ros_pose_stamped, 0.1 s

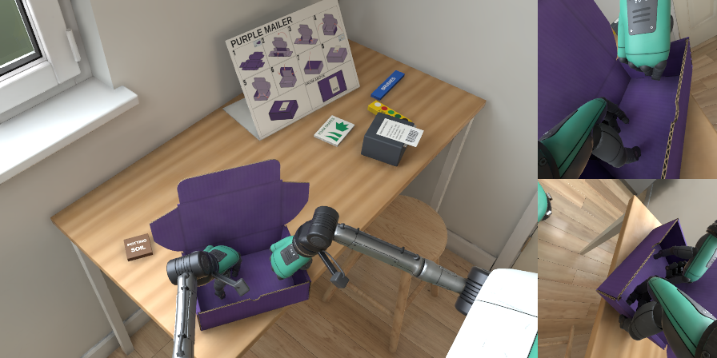R 572 -148 33, 21 -46 -86, 29 87 -39, 4, tips 15 35 122, 15 65 124, 6 44 65, -10 42 58, -21 41 53. L 642 -6 18, -1 0 -100, -48 88 0, 30, tips 15 -16 125, 15 -77 126, 6 -43 74, -10 -40 66, -22 -39 60. Base. Camera 95 283 1014, 55 -40 -73, -59 -81 0
right_pose: {position: {x: 0.5720, y: -0.1479, z: 0.0332}, orientation: {x: 0.120, y: 0.958, z: -0.221, w: 0.139}}
right_gripper: {position: 0.0042}
right_thumb: {thumb_x: 0.0150, thumb_y: 0.0353, thumb_z: 0.1224}
right_index: {index_x: 0.0152, index_y: 0.0646, index_z: 0.1238}
right_middle: {middle_x: 0.0062, middle_y: 0.0444, middle_z: 0.0651}
right_ring: {ring_x: -0.0100, ring_y: 0.0424, ring_z: 0.0583}
right_little: {little_x: -0.0213, little_y: 0.0406, little_z: 0.0528}
left_pose: {position: {x: 0.6418, y: -0.0063, z: 0.0178}, orientation: {x: 0.250, y: -0.968, z: 0.001, w: 0.004}}
left_gripper: {position: 0.0297}
left_thumb: {thumb_x: 0.0150, thumb_y: -0.0157, thumb_z: 0.1249}
left_index: {index_x: 0.0150, index_y: -0.0774, index_z: 0.1256}
left_middle: {middle_x: 0.0064, middle_y: -0.0434, middle_z: 0.0743}
left_ring: {ring_x: -0.0101, ring_y: -0.0401, ring_z: 0.0658}
left_little: {little_x: -0.0216, little_y: -0.0387, little_z: 0.0600}
base: {forward: 0.0000, left: 0.0000, turn_left: 0.000}

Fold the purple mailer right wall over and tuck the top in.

right_pose: {position: {x: 0.5725, y: -0.1471, z: 0.0295}, orientation: {x: 0.119, y: 0.958, z: -0.224, w: 0.136}}
right_gripper: {position: 0.0000}
right_thumb: {thumb_x: 0.0190, thumb_y: 0.0583, thumb_z: 0.1134}
right_index: {index_x: 0.0192, index_y: 0.0436, index_z: 0.1158}
right_middle: {middle_x: 0.0062, middle_y: 0.0444, middle_z: 0.0647}
right_ring: {ring_x: -0.0100, ring_y: 0.0427, ring_z: 0.0580}
right_little: {little_x: -0.0217, little_y: 0.0417, little_z: 0.0522}
left_pose: {position: {x: 0.6412, y: -0.0050, z: 0.0079}, orientation: {x: 0.250, y: -0.968, z: 0.001, w: 0.005}}
left_gripper: {position: 0.0320}
left_thumb: {thumb_x: 0.0160, thumb_y: -0.0137, thumb_z: 0.1249}
left_index: {index_x: 0.0149, index_y: -0.0795, index_z: 0.1250}
left_middle: {middle_x: 0.0064, middle_y: -0.0434, middle_z: 0.0742}
left_ring: {ring_x: -0.0102, ring_y: -0.0402, ring_z: 0.0656}
left_little: {little_x: -0.0213, little_y: -0.0386, little_z: 0.0600}
